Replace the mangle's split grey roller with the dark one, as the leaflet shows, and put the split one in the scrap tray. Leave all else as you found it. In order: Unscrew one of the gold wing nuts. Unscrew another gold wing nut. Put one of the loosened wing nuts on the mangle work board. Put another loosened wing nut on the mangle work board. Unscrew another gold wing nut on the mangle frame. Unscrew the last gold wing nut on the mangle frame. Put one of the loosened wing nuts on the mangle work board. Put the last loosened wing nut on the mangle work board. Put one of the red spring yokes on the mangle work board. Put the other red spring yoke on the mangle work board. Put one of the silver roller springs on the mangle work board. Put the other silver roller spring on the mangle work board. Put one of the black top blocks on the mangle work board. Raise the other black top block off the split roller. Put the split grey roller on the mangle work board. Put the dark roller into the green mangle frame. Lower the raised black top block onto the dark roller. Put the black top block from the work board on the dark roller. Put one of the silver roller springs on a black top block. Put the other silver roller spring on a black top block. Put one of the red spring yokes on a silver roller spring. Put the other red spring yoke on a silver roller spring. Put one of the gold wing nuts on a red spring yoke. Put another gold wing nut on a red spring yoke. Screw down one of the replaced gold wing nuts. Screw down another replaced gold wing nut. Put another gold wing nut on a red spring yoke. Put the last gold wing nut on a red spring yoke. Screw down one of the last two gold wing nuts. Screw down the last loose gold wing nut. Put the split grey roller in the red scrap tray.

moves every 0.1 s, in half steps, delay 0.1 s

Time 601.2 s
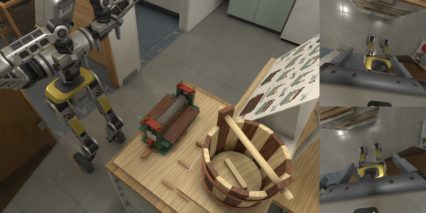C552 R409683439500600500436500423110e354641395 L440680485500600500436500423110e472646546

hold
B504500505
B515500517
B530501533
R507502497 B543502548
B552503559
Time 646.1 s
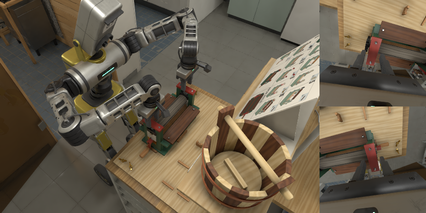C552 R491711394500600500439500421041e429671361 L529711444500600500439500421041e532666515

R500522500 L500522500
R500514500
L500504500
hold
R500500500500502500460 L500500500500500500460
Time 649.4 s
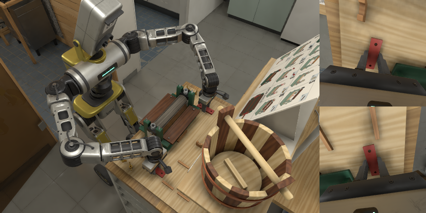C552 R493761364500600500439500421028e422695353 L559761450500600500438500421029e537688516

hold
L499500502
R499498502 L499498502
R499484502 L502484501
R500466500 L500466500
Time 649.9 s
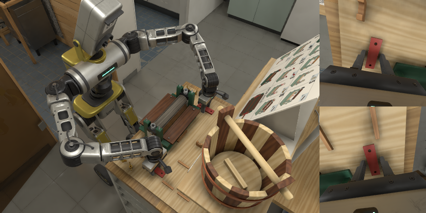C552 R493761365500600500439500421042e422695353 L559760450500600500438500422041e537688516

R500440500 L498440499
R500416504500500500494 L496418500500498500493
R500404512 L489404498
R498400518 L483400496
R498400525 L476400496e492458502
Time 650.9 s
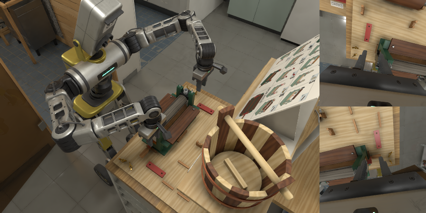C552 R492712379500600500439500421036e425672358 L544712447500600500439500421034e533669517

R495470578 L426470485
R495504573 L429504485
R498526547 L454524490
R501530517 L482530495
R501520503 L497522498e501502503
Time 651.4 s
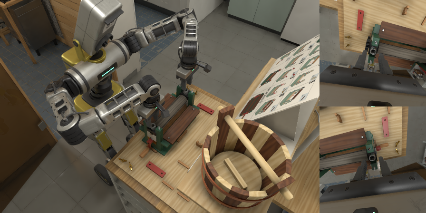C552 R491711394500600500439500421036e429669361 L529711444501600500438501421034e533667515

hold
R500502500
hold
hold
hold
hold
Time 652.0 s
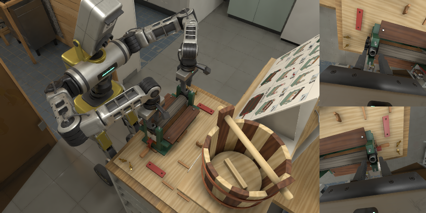C552 R491713394500600500439500421036e429671360 L529713444500600500439500421034e533667515

R501512498 L503512499
R501524498e501506498 L504524500
R501530498e499506497 L503528499
R501526498 L500526500
R500514500 L500514500
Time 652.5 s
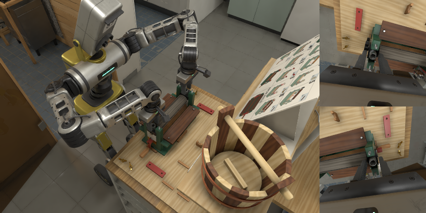C552 R491718394500600500439500421036e429673359 L530718444500600500438500421034e533669515

R500504500
hold
R500500500500500500465 L500500500500498500466
hold
hold
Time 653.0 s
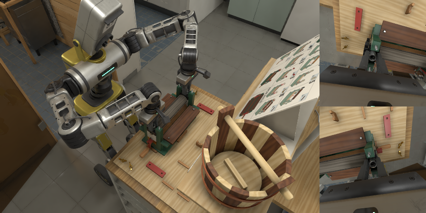C552 R491719394500600500439500421021e429673359 L530718444500600500439500421021e533669516

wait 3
R500486500 L500486500
R499470497 L503472502
R491456485 L514456511
R483456468 L527454525
R474494445 L546496539
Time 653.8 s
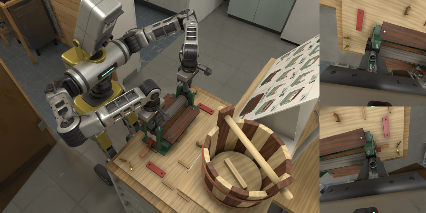C552 R491713393500600500439500421021e428670360 L531713445500600500439500421021e533668516

R468542427 L561544549
R466572423 L566572552e500540552
R467580429 L560580551e497536546
R469584437 L553584546
R473588442 L549588541
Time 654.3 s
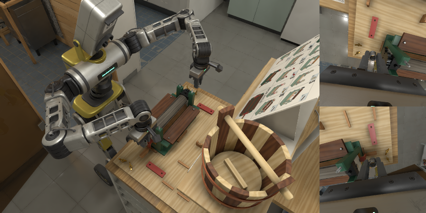C552 R481726373500600500439500421021e412681350 L548726459500600500439500421021e532678530

R475594446e462538485 L544592538
R478596453e469536489 L539594532
R484592466 L528592523
R491582477 L518584516
R495560490 L509560508
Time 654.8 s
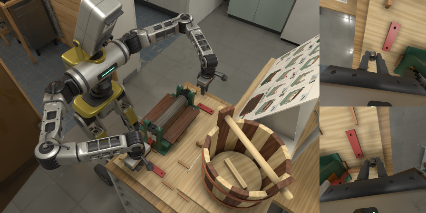C552 R476752360500600500439500421021e405692348 L558752468500600500439500421021e532687534

R498536496 L503536502
R500516500 L500516500
hold
hold
R500500500500500500514 L500500500500500500514
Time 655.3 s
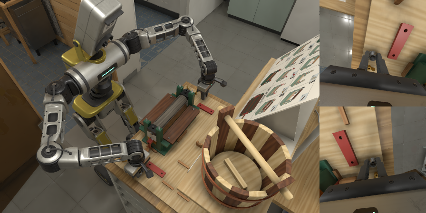C552 R475759359500600500439500421021e405694348 L559758468500600500439500421021e533689534

hold
hold
hold
R500498500 L500498500
R500486500 L500486500
R500468500 L501468498
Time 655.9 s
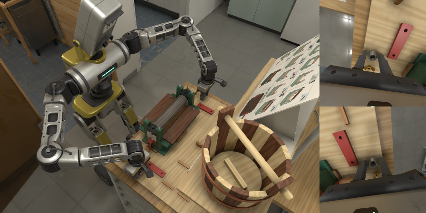C552 R475759359500600500439500421035e405694348 L559758468500600500439500421035e533689534

R499444502 L498444499e497480505
R502424504500500500484 L497424498500500500484e496472502
R505412510 L491412492
R510408521 L481410485
R516410534 L470412476
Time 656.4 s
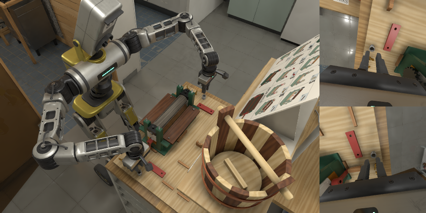C552 R476742361500600500439500421019e405687348 L558742467501600500439500421019e532683535

R520418546 L461418468
R525428557e539456518 L452426460
R530434564 L446434455e503464466
R533444571 L440444449e502460461
R535454578 L435454446e502464453
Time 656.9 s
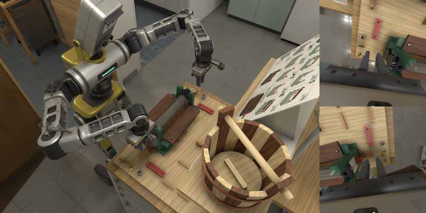C552 R483718376500600499439500421019e417674354 L545718457501600500439500421019e532672526

R535472578 L435472446e502472453
R533488571 L440488449e502478453
R523504548 L459504464
R511516526 L479516481
R505514510 L490514493
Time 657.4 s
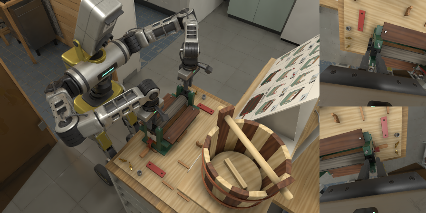C552 R491714394500600499439500421019e428671360 L530714444501600500439501421019e533668516

hold
hold
hold
hold
R500512500 L500512500
R498522499 L500522500
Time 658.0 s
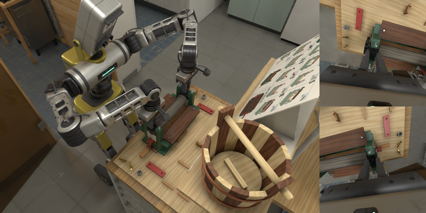C552 R491715394500600500439500421019e429671360 L529715444500600500439500421019e533668516

R498524499 L500524500
R500520500 L500520500
L500512500
R500504500
hold
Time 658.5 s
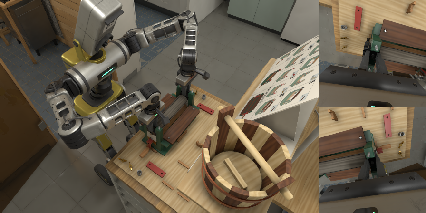C552 R491720394500600500439500421019e428673359 L529720444500600500439500421019e534670516

R500500500502500501481 L500500500499502502481
hold
L500500500500500500500
hold
hold
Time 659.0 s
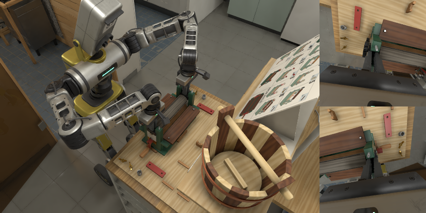C552 R491721394500600500439500421009e429674359 L529720444500600500439500421008e534671516

hold
R500494500 L500488500
R500488500 L500470500
R500482500 L500444500
R500474500 L502422501e488466497
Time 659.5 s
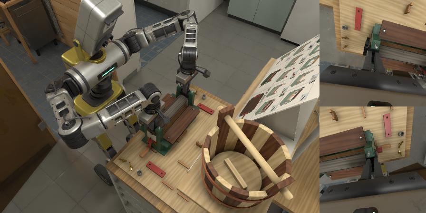C552 R491719394500600500439500421009e429673359 L529716444500600500439500421008e533669516

R500464500 L516416505
R500454500 L531428511
R500446500 L555480521
R500442500 L574534529
R498442496e496464514 L579564529
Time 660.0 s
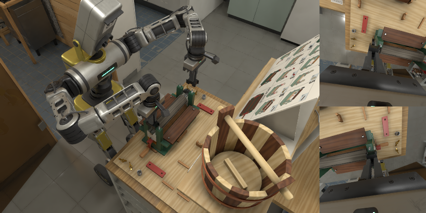C552 R491707394500600501439500421009e429668361 L538702447500600500439500421008e531664516

R494444491e484454514 L574574529
R482456476e473466501 L566578526
R472472463e460478491 L563582524
R464492456e453486484 L558586521
R464504453e454498480 L554588520
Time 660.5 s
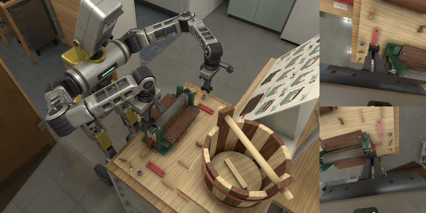C552 R485695387500600501439500421009e420659361 L559726455499600500439500421008e534677523

R466514457 L548590517
R470522462 L542594516
R477526469 L530588512e505526496
R484524477 L519578508
R489518488 L508556503
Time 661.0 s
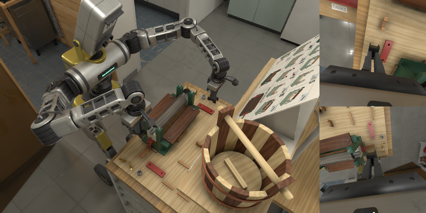C552 R478700378500600501439500421009e412662357 L569748459500600500439500421008e536684522

R496514495 L502534501
L500514500
L500504500
hold
hold
L500500500500500500511
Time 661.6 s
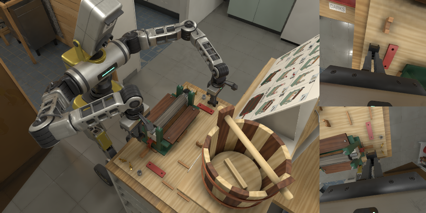C552 R477703376500600501439500421009e410664355 L570755459500600500439500421008e536687522

hold
hold
hold
L500490500
L500474500
L497448498500496500537
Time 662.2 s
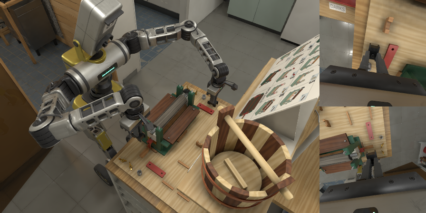C552 R477703376500600501439500421009e410664355 L570754459500600500439500421019e536687522

L492422495500488500500
L482404488500476500500
L468400479500462500500
L457404470500452500500e493456488
L446412465500446500500e494454480
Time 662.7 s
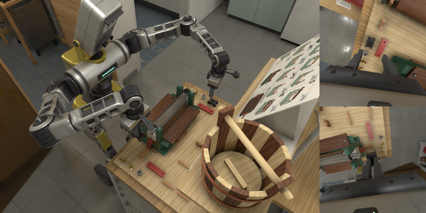C552 R477703376500600500439500421009e410664355 L566733457500600500454500411056e535680522

L438420460502446501500e493456474
L431430455502446501500
L426438449500444500500
L420446446500444500500
L416456446500446500500
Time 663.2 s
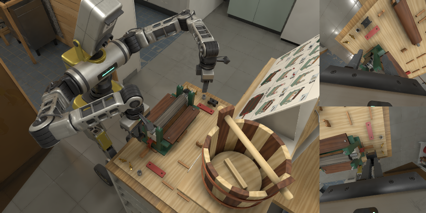C552 R477703376500600500439500421009e410664355 L546710443500600500509500400056e532666512

L413466444499446502500e483458453
L411478442499444502500
L410494440500444500500
L417516444500446500500
L429544454497448501500
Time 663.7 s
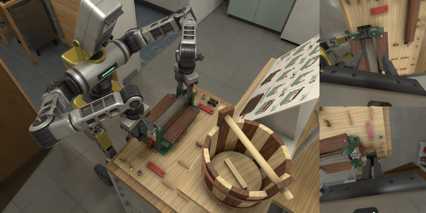C552 R477703377500600500439500421009e410664355 L523703429500600501553500415056e528657500

R500500500 L451556468497458501500
L476548485500470500500e498502482
L492532495500482500500e500500493
hold
hold
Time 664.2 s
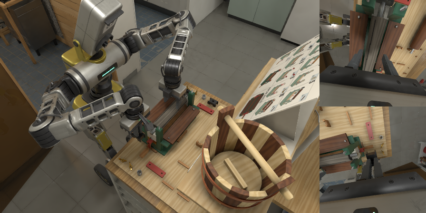C552 R477703376500600501439500421009e410664355 L512715422500600500579500439056e527657492

hold
hold
hold
L501514498
L501530498
L502548501
